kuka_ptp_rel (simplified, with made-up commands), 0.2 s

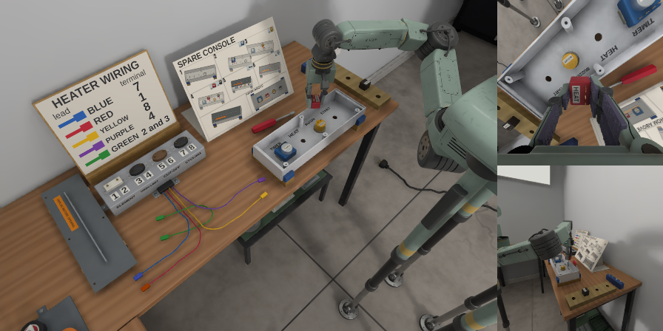R joints 43 105 -73 113 -69 99 -78, 631 121 142, 0 0 -100, 47 88 0, 31. Torso joints 618. Base. Camera -10 743 960, 51 -28 -81, -51 -86 -2

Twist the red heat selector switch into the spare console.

PTP_REL {A1 -4.55, A2 -0.82, A3 1.03, A4 2.56, A5 -0.13, A6 0.46, A7 -8.88}
GRIP(21.3)
